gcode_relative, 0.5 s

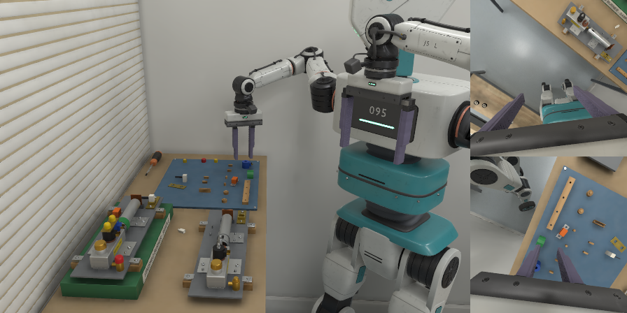R 139 -526 90, 0 0 -100, 88 -48 0, 44. L 291 78 324, 0 0 -100, 0 -100 0, 128. Base. Camera 1098 562 664, -60 -71 -37, -76 65 0

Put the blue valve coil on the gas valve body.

T1 G91 G1 X-61.7 Y-57.5 Z-26.3 A-0.1 B-0.2 C1.7 S43.9
